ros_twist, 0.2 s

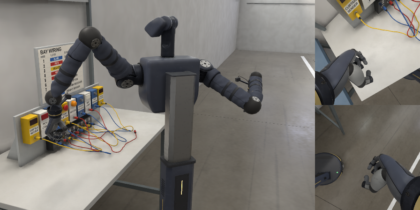R 61 -544 209, -36 41 -84, 70 -47 -53, 11, tips 17 29 106, 18 65 108, 7 43 74, -10 41 66, -22 39 59. L -20 543 209, -30 -46 -84, -63 -57 53, 10, tips 17 -29 107, 17 -65 108, 7 -43 74, -10 -40 66, -21 -39 59. Base. Camera -1437 680 803, 88 -37 -29, -38 -92 2

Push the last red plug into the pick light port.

right_twist: {linear: {x: 0.000, y: 0.000, z: 0.000}, angular: {x: 0.00, y: 0.00, z: 0.00}}
right_gripper: {position: 0.011}
right_thumb: {thumb_x: 0.000, thumb_y: 0.000, thumb_z: 0.000}
right_index: {index_x: 0.000, index_y: 0.000, index_z: 0.000}
right_middle: {middle_x: 0.000, middle_y: 0.000, middle_z: 0.000}
right_ring: {ring_x: 0.000, ring_y: 0.000, ring_z: 0.000}
right_little: {little_x: 0.000, little_y: 0.000, little_z: 0.000}
left_twist: {linear: {x: 0.000, y: 0.000, z: 0.000}, angular: {x: 0.00, y: 0.00, z: 0.00}}
left_gripper: {position: 0.010}
left_thumb: {thumb_x: 0.000, thumb_y: 0.000, thumb_z: 0.000}
left_index: {index_x: 0.000, index_y: 0.000, index_z: 0.000}
left_middle: {middle_x: 0.000, middle_y: 0.000, middle_z: 0.000}
left_ring: {ring_x: 0.000, ring_y: 0.000, ring_z: 0.000}
left_little: {little_x: 0.000, little_y: 0.000, little_z: 0.000}
cmd_vel: {linear: {x: 0.000, y: 0.000}, angular: {z: -0.01}}
